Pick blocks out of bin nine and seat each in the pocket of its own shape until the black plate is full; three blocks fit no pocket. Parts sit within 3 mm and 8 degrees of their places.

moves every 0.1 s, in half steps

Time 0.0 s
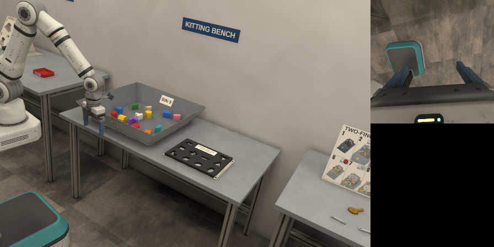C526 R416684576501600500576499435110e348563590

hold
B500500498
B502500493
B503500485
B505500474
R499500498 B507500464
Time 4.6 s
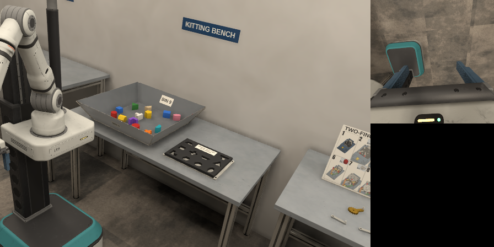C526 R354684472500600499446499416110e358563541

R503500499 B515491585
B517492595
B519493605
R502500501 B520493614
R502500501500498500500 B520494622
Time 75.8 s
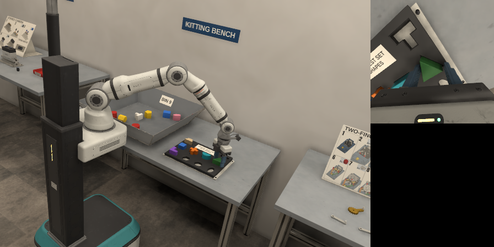C526 R577730606500600500546500411054e505612607

R494438504
R484416510
R465410522500500500504
R443422538
R426438551
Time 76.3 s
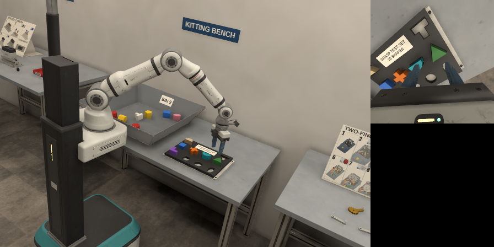C526 R569710611501600500546500411058e495595610

R416452556
R413464558
R411472559
R408478560
R408482562
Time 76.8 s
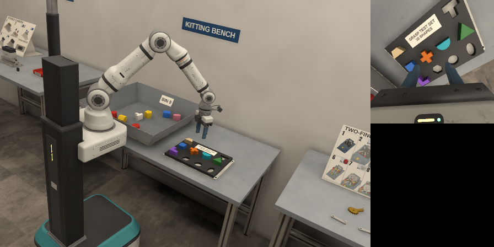C526 R546701627501600500546500411058e479578618

R408486562
R408488562
R408490560
R408494560
R408496562499502502500
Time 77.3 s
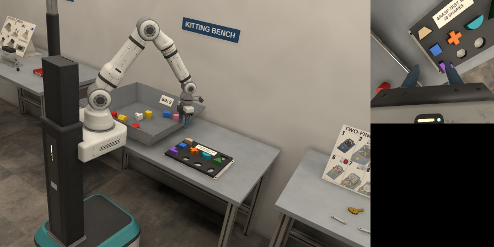C526 R521698644501600500546500411058e463569625

R408496562
R408496562
R410498561
R410500561
R408502562
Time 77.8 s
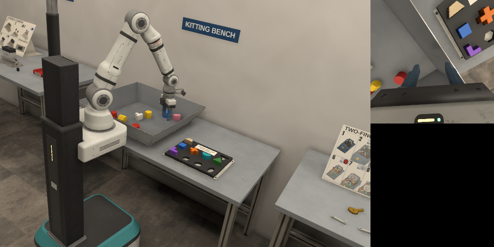C526 R496697662500600500545500411058e450564632

R408502562
R410502563
R410504563
R408504562
R410504563500500500500
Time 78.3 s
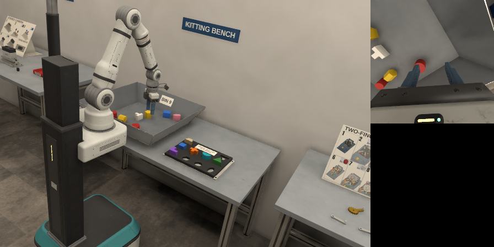C526 R474698677500600500545500411058e439562639

R410506563
R409508565
R409510565
R409512565
R409514565
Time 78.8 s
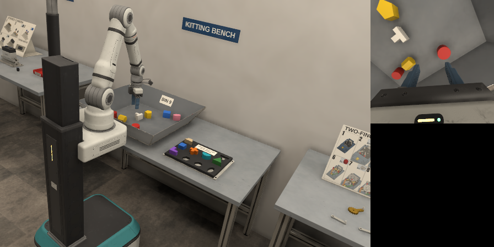C526 R446701696501600499545499411058e429563649

R409516565
R410518563
R412524563
R412530563
R420542558
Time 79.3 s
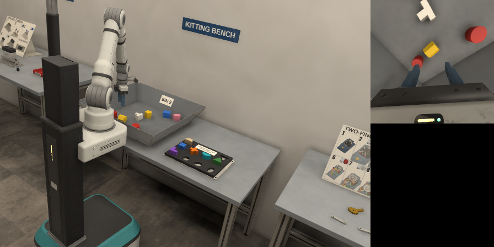C526 R422706713500600499545499411058e418569663

R434554548502502501500
R455556534
R479550518
R496534505
hold
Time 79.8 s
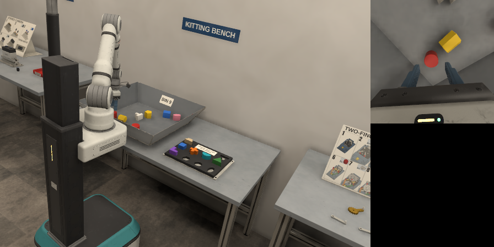C526 R412719720500600500544500410058e413579675

R500502500
hold
hold
R499512502500498500500
R499524504
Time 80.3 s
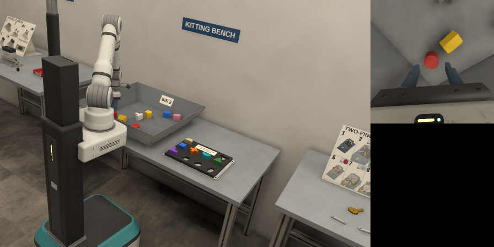C526 R412721720500600500545500411058e413580676

R499536504500498500500
R499542502500498500500
R500538500500498500500
R500530500
R500520500
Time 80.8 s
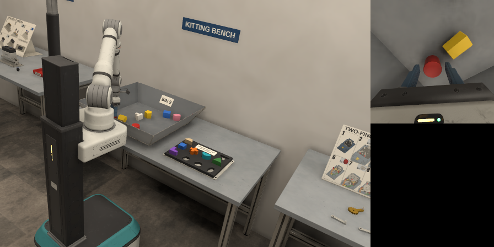C526 R412731721500600500546500411058e412586683

R500512500
R500506500
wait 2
R500500500500500500460
R500500500500500500460
R500500500500500500460
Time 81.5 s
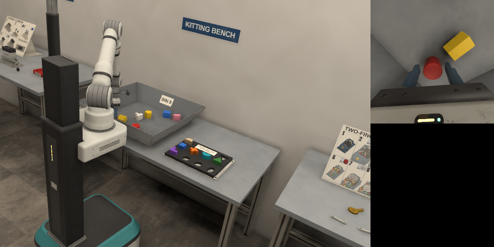C526 R412732721500600500546500411053e412588684

hold
R500498500500500500460
R500498500500500500460
hold
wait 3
R500478500
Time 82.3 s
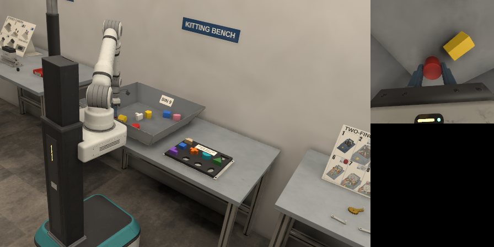C526 R412732721500600500546500411039e412588684

R503454497
R515434486
R530426474
R552434456500504500500
R569448439498508499500
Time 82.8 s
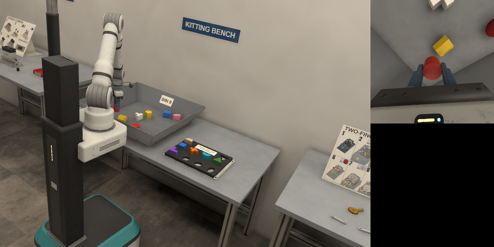C526 R418716715500600501545501411039e416575671

R579460433498508499500
R582466432500508500500
R582470430500510500500
R583472428498510499500
R583474428498510499500
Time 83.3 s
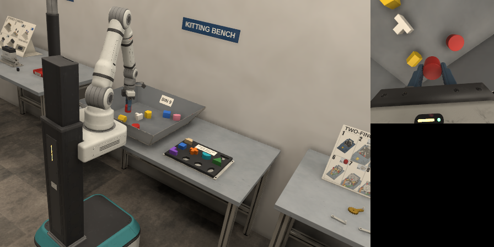C526 R440706696499600500537501407039e428566654

R583476428499510497500
R585478429499510497500
R585478429498508499500
R585480429498508499500
R585480429499510497500
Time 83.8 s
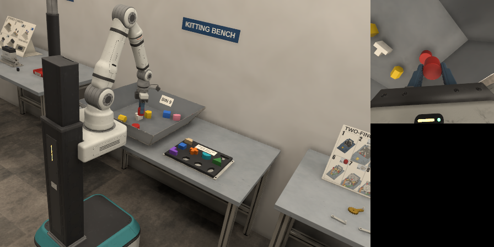C526 R463700677499600500529500404039e436561639

R587482430499510497500
R587482430498510499500
R587482430498510499500
R587484430499508497500
R587486428499508497500
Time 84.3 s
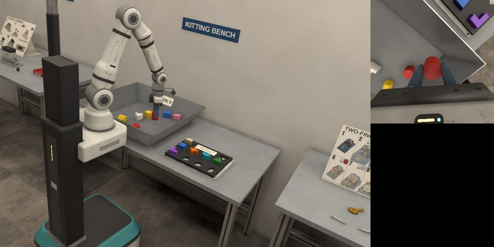C526 R485695657500600500520500402039e442560628

R587486428498510499500
R587488428500510500500
R587492428500510500500
R589496428498510499500
R589498428498508499500
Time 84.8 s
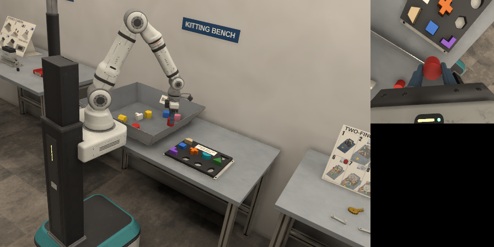C526 R508692637500600500511500401039e452562620

R589502428498508499500
R590508427499510497500
R587514428499510497500
R587522430498510499500
R584534431498510499500
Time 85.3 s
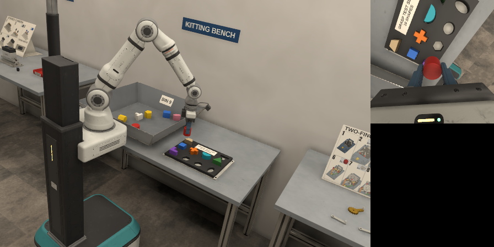C526 R531695617500600500503500400039e467569613

R581546434499510497500
R570564443501508498500
R557580454500506500500
R540590469498504499500
R523588482
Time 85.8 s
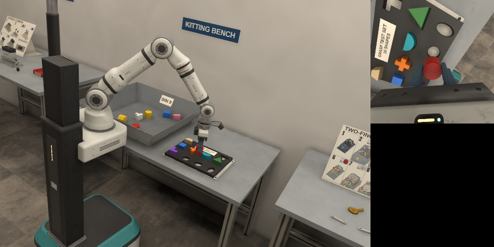C526 R548713603499600500496500400039e486585606

R508572494499502497500
R503550499
R500526500
hold
hold
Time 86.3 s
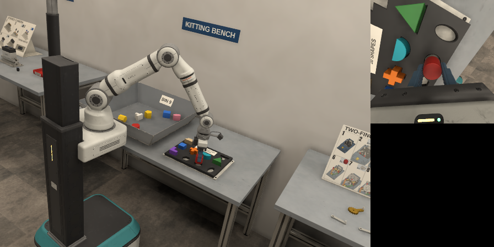C526 R549725602500600499495499400039e492592605

hold
R499502502
R499506502501500498500
R500510500
R500510500
R500510500
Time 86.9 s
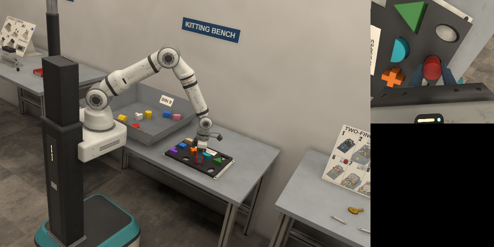C526 R549727602501600499495499400039e493593605

R500510500
R500510500
R500512500
R500512500
R500508500
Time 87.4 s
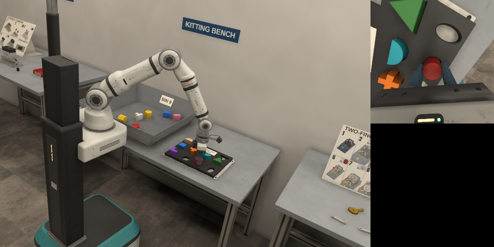C526 R549730602501600499495499400039e495595605

R500506500
R500506500
hold
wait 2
R500500500500500500510
hold
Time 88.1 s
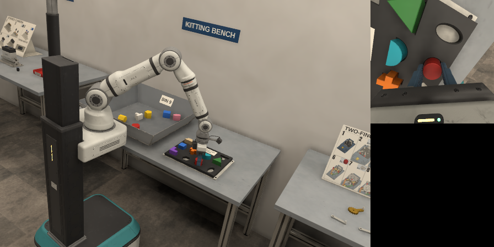C526 R549731602501600499495499400039e495596605

hold
hold
hold
hold
R500488500
R500468500
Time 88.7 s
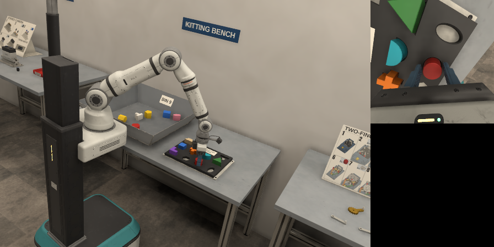C526 R549731602501600499495499400049e495595605

R495442503
R488418511501502503500
R473410525504504506512
R453416541505504510500
R436432554504506512500
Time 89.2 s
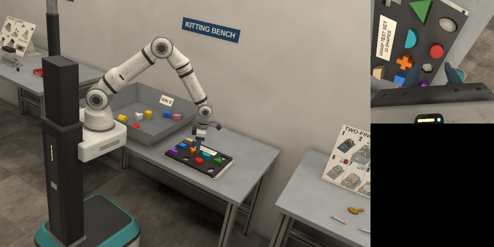C526 R543710608498600502493502400060e483582608

R427448566506508515500
R422462571507508517500
R419470572507508517500
R417476573505508516500
R414482575505508516500
